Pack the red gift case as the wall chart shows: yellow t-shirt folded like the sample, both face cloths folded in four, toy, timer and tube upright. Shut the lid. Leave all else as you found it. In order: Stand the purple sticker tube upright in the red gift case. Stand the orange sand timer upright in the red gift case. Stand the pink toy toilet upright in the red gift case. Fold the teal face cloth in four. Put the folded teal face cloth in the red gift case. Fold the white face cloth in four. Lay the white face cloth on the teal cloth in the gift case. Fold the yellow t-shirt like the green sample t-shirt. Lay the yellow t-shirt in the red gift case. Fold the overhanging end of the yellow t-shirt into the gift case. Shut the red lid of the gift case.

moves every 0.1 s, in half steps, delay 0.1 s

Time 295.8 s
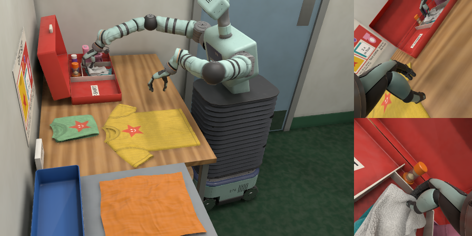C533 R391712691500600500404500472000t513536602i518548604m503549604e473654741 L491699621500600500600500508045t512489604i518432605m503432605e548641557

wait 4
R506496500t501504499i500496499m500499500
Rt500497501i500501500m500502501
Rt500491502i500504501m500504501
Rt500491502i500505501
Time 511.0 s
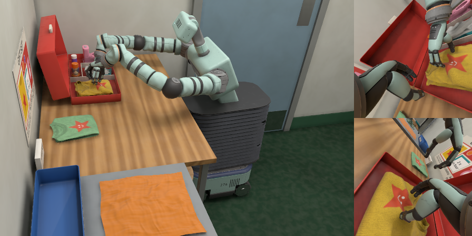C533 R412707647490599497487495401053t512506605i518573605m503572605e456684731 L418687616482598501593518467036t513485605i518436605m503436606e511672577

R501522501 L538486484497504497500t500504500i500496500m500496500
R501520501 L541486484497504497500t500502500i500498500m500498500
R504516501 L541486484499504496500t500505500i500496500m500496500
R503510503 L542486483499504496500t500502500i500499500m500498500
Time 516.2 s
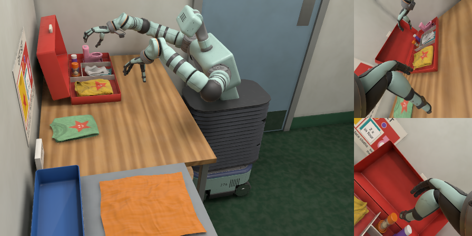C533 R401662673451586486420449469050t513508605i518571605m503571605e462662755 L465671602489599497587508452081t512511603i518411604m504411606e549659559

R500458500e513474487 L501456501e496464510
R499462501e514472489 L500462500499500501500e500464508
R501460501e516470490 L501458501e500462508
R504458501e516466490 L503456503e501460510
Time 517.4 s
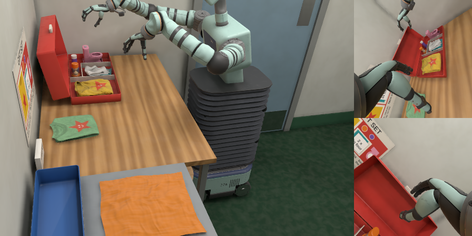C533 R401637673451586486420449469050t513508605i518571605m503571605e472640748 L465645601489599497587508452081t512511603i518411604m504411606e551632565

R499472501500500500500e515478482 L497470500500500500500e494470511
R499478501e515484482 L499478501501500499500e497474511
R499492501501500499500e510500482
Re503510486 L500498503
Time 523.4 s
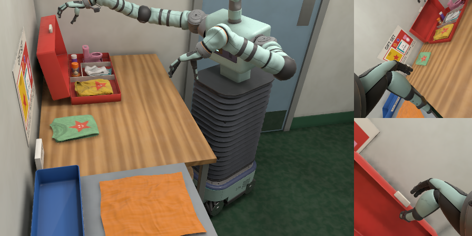C533 R369636669453587485417451474050t513508605i518571605m503571605e463639724 L517641543492599493599508492081t512511603i518411604m504411606e612627547

R455512489500502503500
R459512490
R463514492
R473514493499502501500
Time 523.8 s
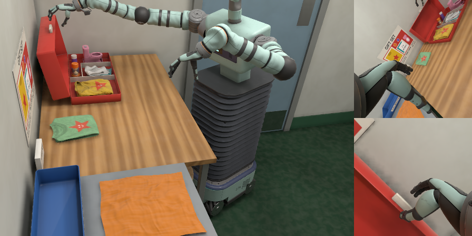C533 R359640667452587486417450475050t513508605i518571605m503571605e462636711 L517641543492599493599508492081t512511603i518411604m504411606e612627547

R482514496
R493514499
R503512500
R504514504
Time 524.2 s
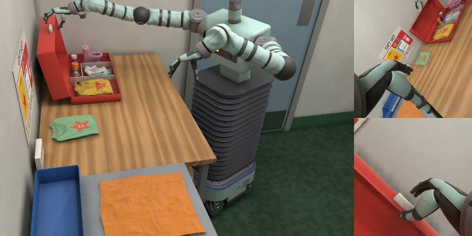C533 R356644666452587486417450475050t513508605i518571605m503571605e462636706 L517641543492599493599508491081t512511603i518411604m504411606e612627547

R506514503
R507512501
R507514504
R509514503
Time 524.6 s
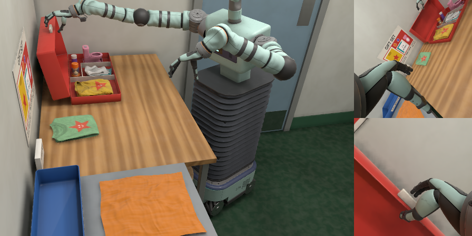C533 R356648666452586486417450476050t513508605i518571605m503571605e462639708 L517641543492599493599508492081t512511603i518411604m504411606e612627547

R509512503
R507508501
R507504501
hold
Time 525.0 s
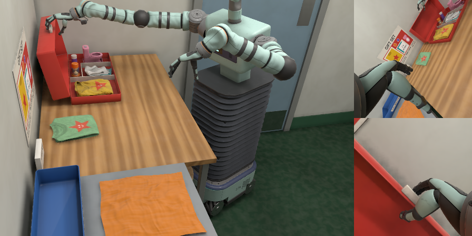C533 R357651666452586486417450476050t513508605i518571605m503571605e462641710 L517641543492599493599508491081t512511603i518411604m504411606e612627547

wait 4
R506496500
hold
hold
hold
R510496501i500499500
R514496503
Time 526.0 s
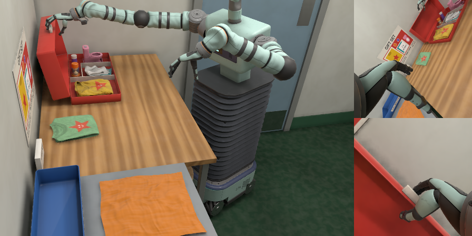C533 R357651666452586486417450476050t513508605i518571605m503571605e462641711 L517641543492599493599508491081t512511603i518411604m504411606e612627547

R520492506500500497500
R524490507501500496500
R527490507501500496500
R527488510501500496500i500499500
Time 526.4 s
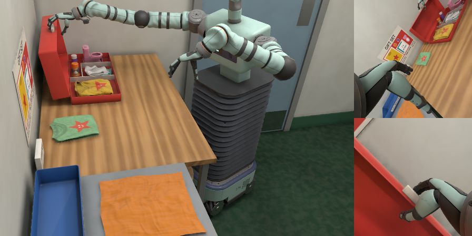C533 R361650667454588486416452476051t513508605i518571605m503571605e462643716 L517641543492599493599508491081t512511603i518411604m504411606e612627547

R528488508503500494500i500498500m500499500
R528488508503500494500i500499500
R527490507501500493500t500505500i500497500m500498500
R527490507501500493500t500510499i500494499m500497499
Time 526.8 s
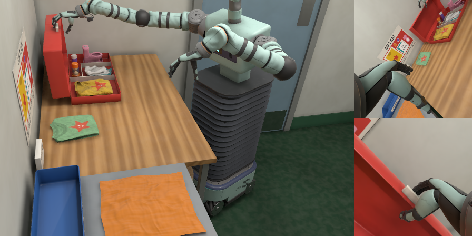C533 R366648669457590488414456475050t513508605i518571605m503571605e463643721 L517641543492599493599508491081t512511603i518411604m504411606e612627547

R527490507501500493500t501515498i500491499m500495499
R527490507503498491500t500499500i500499500m500499500
R527488510503498491500
R526488508503500491500t499493501i500502501m500500501
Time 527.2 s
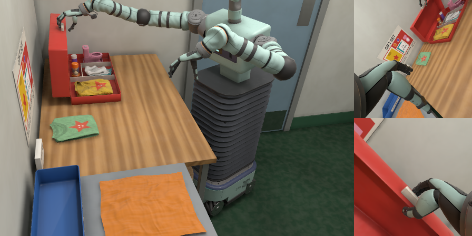C533 R372647670463592489412461474038t513517604i518566605m503567605e463642724 L517641543492599493599508491081t512511603i518411604m504411606e612627547

R526490508503500489500t500497500e501488504
R527490507503500489500t500501500i500497500m500497500e501488504
R528492508503500491500t500504500i500498500m500499500e501494507
R527494510501500493500t500508499i500495499m500498499
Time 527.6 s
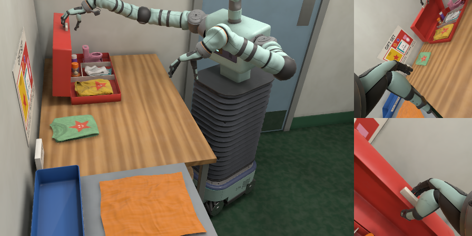C533 R377646672470595491409469473042t513512605i517567606m503567606e464640727 L517641543492599493599508491081t512511603i518411604m504411606e612627547

R526496508501500493500t501513498i500493499m500497499
R524496507503500494500
R518496504501500496500t501509498i500494499m500497499
R513496504t499493501i500501500m500498500
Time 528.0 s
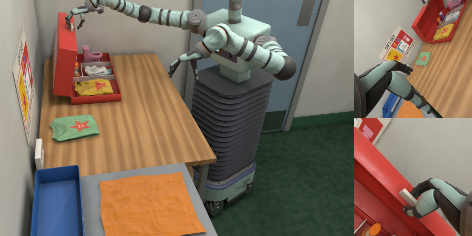C533 R382646673474596493408473473026t514524603i518561605m503564605e465639730 L517641543492599493599508491081t512511603i518411604m504411606e612627547

Ri500502501m500499501
R504496501i500503501
hold
Ri500499500
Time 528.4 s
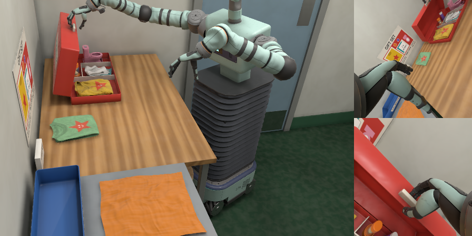C533 R383645673475596492407474473034t512517604i518563606m503563605e465639731 L517641543492599493599508491081t512511603i518411604m504411606e612627547

Ri500499500
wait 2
R501498501
hold
R503496500
R503496500
hold
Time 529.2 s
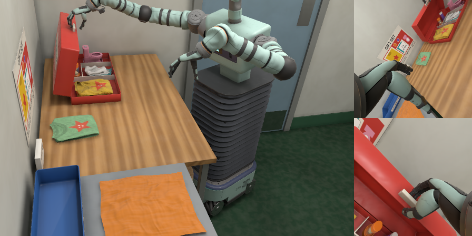C533 R383646673475596492407474473034t512516604i518562606m503563605e465639730 L517641543492599493599508491081t512511603i518411604m504411606e612627547

Rt500502500i500498500m500499500
R504494501500500503500t501506499i500495499m500498499
R507494504499500504500t500504500i500496500m500495500
R509494506497500506500t500501500i500498500m500499500
R510496504497500506500t500504500i500497500m500499500
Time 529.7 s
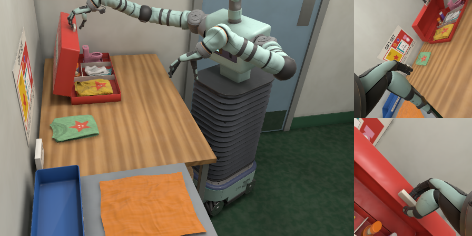C533 R383645674472596492408471473027t513520604i518559605m503560605e465640732 L517641543492599493599508491081t512511603i518411604m504411606e612627547

R510498504499500504500t501508498i500494498m500498499
R511498503499500504500t501506499i500495499m500498499
R511498503499500504500t500505499i500496499
R513498504499500504500t500501500i500499500
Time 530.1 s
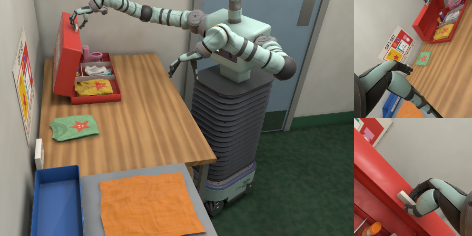C533 R385646674469595491409467473018t514526603i518555604m503558604e466640736 L517641543492599493599508491081t512511603i518411604m504411606e612627547

R516500504499500504500t500501500i500499500
R520502506499500507500t500499500
R527506510497500511500t500501499
R534508511496500513500
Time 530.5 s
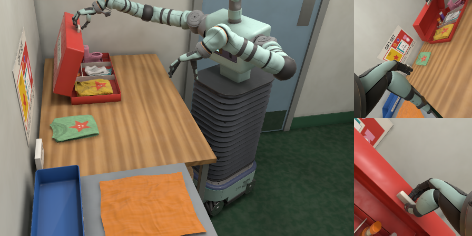C533 R389647675463592489411462474017t513527603i518555605m503558604e469641742 L517641543492599493599508491081t512511603i518411604m504411606e612627547

R535508513496500513500t500505499i500495499m500496500
R534510511496500513500
R533512510496500513500t500503500
R531510508496500513500t500503500i500496499m500497500
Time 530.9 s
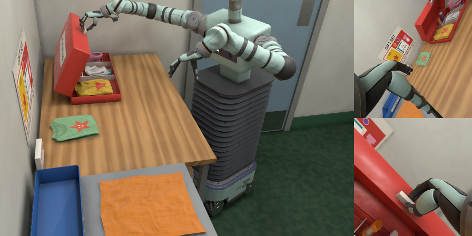C533 R395650677454588487416452475011t513530602i518552604m504555604e474640751 L517641543492599493599508491081t512511603i518411604m504411606e612627547

R531512508496500513500
R533514510496500513500t500504499i500496499
R533514510496500513500t501504499i500495499m500498500e519496527
R530514510496500513500t501505499e516498521
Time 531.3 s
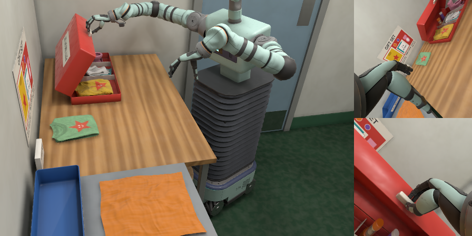C533 R402653679445582484421443477009t513530603i518551604m504553604e478639758 L517641543492599493599508491081t512511603i518411604m504411606e612627547

R528514508496500513500e516502521
R528516508496500513500t501506499i499495499m500498500
R528518508496500513500
R528518508497500511500t501506498i500494498m500498499
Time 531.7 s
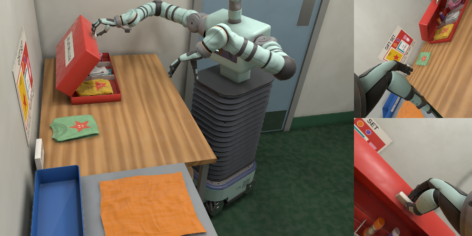C533 R407657681437575481428434479009t513530603i517551605m503552605e482640763 L517641543492599493599508491081t512511603i518411604m504411606e611627547

R528520508497500511500t501507498m500497499
R527520507497500511500t501505499i500494499m500498500
R526520508497500511500i500495499m500499500
R526520508497500511500t501505499i500496499
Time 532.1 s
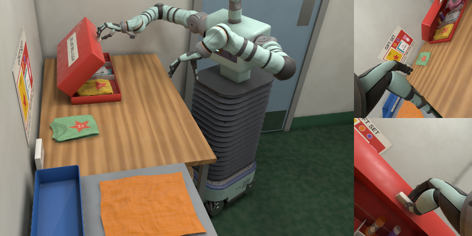C533 R413661683431569480434428481009t513530604i518550605m503551605e485647766 L517641543492599493599508491081t512511603i518411604m504411606e611627547

R524522507497500511500t501503499i500498499
R523522506497500511500t500502499m500501500
R523524506496500510500t500501500i500499500
R523524506497500509500t501500500e513530504
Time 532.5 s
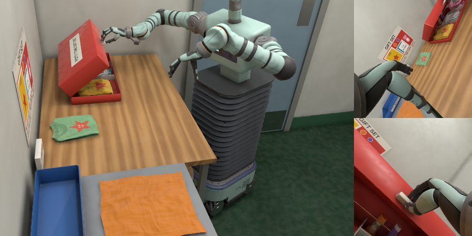C533 R418667684425562478440422483010t513529604i518551605m503552605e489656769 L517641543492599493599508491081t512511603i518411604m504411606e611627547

R523524506499500507500t500499500
R520524506499500507500i500499500
R518524507499500507500
R518524507
